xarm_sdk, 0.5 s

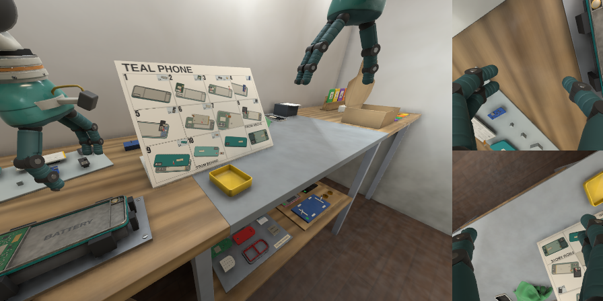R 509 -281 232, 0 0 -100, 0 100 0, 126, tips 0 -75 146, 12 74 147, -12 74 147. L 491 243 82, 16 0 -99, -99 2 -16, 81, tips 0 54 146, 12 -45 147, -12 -45 147. Base. Camera 198 -12 226, 90 -12 -43, -13 -99 0
right.set_servo_cartesian([509.4, -281.4, 232.0, -180.0, 0.1, 180.0])
right.set_gripper_position(850)
right.move_thumb(0.0, -74.9, 145.6)
right.move_index(11.5, 73.6, 146.7)
right.move_middle(-11.5, 73.6, 146.7)
left.set_servo_cartesian([490.7, 242.9, 81.5, -170.8, 0.3, -90.9])
left.set_gripper_position(549)
left.move_thumb(0.0, 53.7, 146.0)
left.move_index(11.5, -44.7, 146.8)
left.move_middle(-11.5, -44.8, 146.8)
base.move(0.0, 0.0, 0.0)

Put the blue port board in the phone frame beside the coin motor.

right.set_servo_cartesian([509.6, -281.7, 231.7, -180.0, 0.1, 180.0])
left.set_servo_cartesian([551.0, 339.5, 81.4, -177.0, 0.3, -123.8])
left.set_gripper_position(300)
left.move_thumb(0.0, 37.1, 146.0)
left.move_index(11.5, -21.6, 146.9)
left.move_middle(-11.5, -22.2, 146.8)
base.move(-0.1, 0.0, 0.0)
